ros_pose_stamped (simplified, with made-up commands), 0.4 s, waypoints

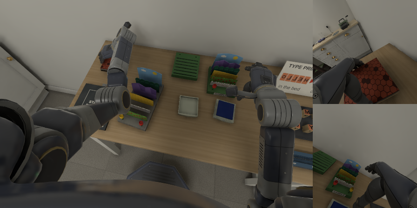R 491 -239 194, 42 -3 -91, 90 -13 42, 96, tips 15 -12 123, 21 106 124, 4 106 125, -13 107 122, -28 104 102. L 647 369 33, 17 3 -98, 2 -100 -3, 96, tips 15 25 116, 21 -107 123, 4 -106 124, -13 -107 121, -28 -102 103. Base. Head 12 62. Camera 97 14 656, 46 10 -88, 21 -98 0
right_pose: {position: {x: 0.4912, y: -0.2389, z: 0.1937}, orientation: {x: 0.736, y: 0.641, z: 0.154, w: 0.152}}
right_gripper: {position: 0.0960}
right_thumb: {thumb_x: 0.0149, thumb_y: -0.0120, thumb_z: 0.1231}
right_index: {index_x: 0.0211, index_y: 0.1056, index_z: 0.1242}
right_middle: {middle_x: 0.0039, middle_y: 0.1063, middle_z: 0.1253}
right_ring: {ring_x: -0.0126, ring_y: 0.1067, ring_z: 0.1216}
right_little: {little_x: -0.0282, little_y: 0.1044, little_z: 0.1022}
left_pose: {position: {x: 0.6467, y: 0.3688, z: 0.0334}, orientation: {x: -0.996, y: -0.008, z: -0.088, w: 0.015}}
left_gripper: {position: 0.0960}
left_thumb: {thumb_x: 0.0154, thumb_y: 0.0252, thumb_z: 0.1157}
left_index: {index_x: 0.0210, index_y: -0.1069, index_z: 0.1228}
left_middle: {middle_x: 0.0043, middle_y: -0.1064, middle_z: 0.1240}
left_ring: {ring_x: -0.0125, ring_y: -0.1073, ring_z: 0.1213}
left_little: {little_x: -0.0279, little_y: -0.1025, little_z: 0.1033}
base: {forward: 0.0000, left: 0.0000, turn_left: 0.000}
head: {pan: 0.210, tilt: 1.081}

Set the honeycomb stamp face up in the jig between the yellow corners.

right_pose: {position: {x: 0.4912, y: -0.2394, z: 0.1935}, orientation: {x: 0.736, y: 0.641, z: 0.154, w: 0.151}}
left_pose: {position: {x: 0.6467, y: 0.3679, z: 0.0331}, orientation: {x: -0.996, y: -0.008, z: -0.087, w: 0.014}}
left_thumb: {thumb_x: 0.0148, thumb_y: 0.0178, thumb_z: 0.1191}
left_index: {index_x: 0.0210, index_y: -0.1053, index_z: 0.1233}
left_middle: {middle_x: 0.0042, middle_y: -0.1071, middle_z: 0.1242}
left_ring: {ring_x: -0.0126, ring_y: -0.1056, ring_z: 0.1223}
left_little: {little_x: -0.0282, little_y: -0.1033, little_z: 0.1026}
base: {forward: -0.0002, left: 0.0000, turn_left: 0.000}
